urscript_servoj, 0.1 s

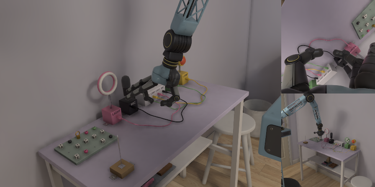R joints 34 50 20 112 4 7 -67, 710 -138 118, 29 17 -94, 72 61 33, 27, tips 0 -26 158, 30 125 157, 0 24 160, -30 124 157. Torso joints 638. Camera 45 647 625, 63 -66 -40, -75 -66 -9
servoj([0.5897, 0.8804, 0.3428, 1.9534, 0.0730, 0.1217, -1.1649])
rq_move(209)
set_thumb([0.000, -0.026, 0.158])
set_index([0.030, 0.125, 0.157])
set_middle([0.000, 0.024, 0.160])
set_ring([-0.030, 0.124, 0.157])
set_torso([0.638])

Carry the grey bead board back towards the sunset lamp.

servoj([0.4289, 0.8542, 0.2535, 1.9596, 0.1092, 0.1263, -0.9885])
set_thumb([0.000, -0.027, 0.158])
set_index([0.030, 0.125, 0.156])
